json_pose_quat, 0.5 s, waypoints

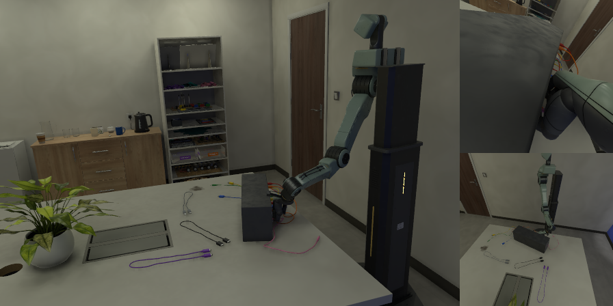R 103 564 788, 10 20 -97, 88 -48 -1, 0, tips 21 44 128, 25 65 131, 8 54 76, -13 52 67. Base. Camera -1239 1453 1574, 87 -43 -26, -45 -89 -5
{"arm": {"position": [0.103, 0.564, 0.788], "rotation": [0.063, -0.854, -0.508, -0.094], "gripper": 0.000, "thumb": [0.021, 0.044, 0.128], "index": [0.025, 0.065, 0.131], "middle": [0.008, 0.054, 0.076], "ring": [-0.013, 0.052, 0.067]}, "base": [0.000, 0.000, 0.000]}

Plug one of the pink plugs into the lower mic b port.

{"arm": {"position": [0.108, 0.573, 0.788], "rotation": [0.064, -0.854, -0.507, -0.094], "thumb": [0.027, 0.072, 0.109], "index": [0.031, 0.038, 0.109], "ring": [-0.013, 0.052, 0.068]}, "base": [0.000, 0.000, -0.001]}
